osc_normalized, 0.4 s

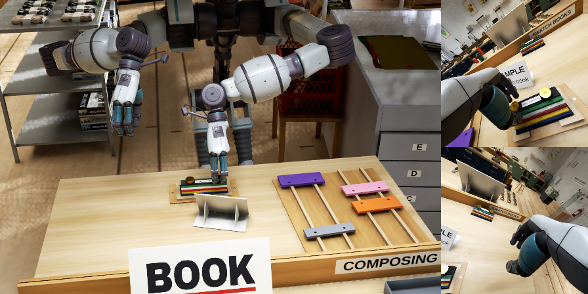R 691 -404 275, 1 0 -100, 90 -44 1, 42, tips 21 27 154, 34 89 155, 9 89 155. L 700 -148 78, 4 0 -100, -100 -6 -4, 37, tips 21 -29 153, 34 -87 155, 9 -87 154. Base. Camera 2137 -360 1022, -85 14 -50, 17 99 -2

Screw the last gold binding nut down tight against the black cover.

[0.000, 0.000, 0.000, 0.000, 0.000, 0.000, 0.29, 0.000, 0.000, 0.000, 0.000, 0.000, 0.000, 0.000, 0.000, 0.000, -0.003, 0.007, -0.022, 0.000, 0.000, 0.000, 0.58, 0.002, -0.037, 0.000, 0.000, 0.051, 0.000, 0.005, 0.045, 0.000, 0.000, 0.000, 0.000]
